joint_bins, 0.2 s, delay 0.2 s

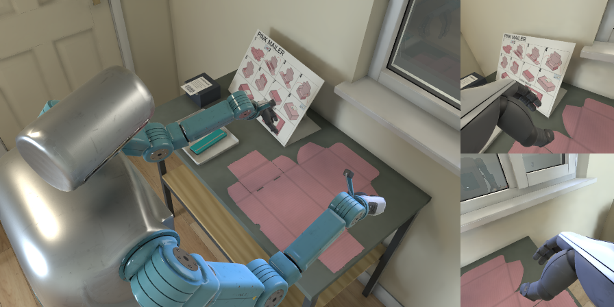R joints 39 7 -5 71 11 -56 69, 678 -218 201, 44 60 -66, 68 -71 -19, 50, tips 15 14 124, 21 79 126, 4 79 125. L joints 46 2 -17 65 -6 -67 84, 681 172 198, 40 -42 -81, -59 -80 12, 49, tips 15 -15 124, 21 -79 125, 4 -80 125. Torso joints 416. Base. Camera -59 -551 1173, 41 54 -74, 80 -61 0

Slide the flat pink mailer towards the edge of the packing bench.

127 126 131 133 127 125 126 133 128 128 128 128 128 128 128 128 128 127 126 132 134 125 126 125 132 128 128 128 128 128 128 128 128 128 113 128 128 128
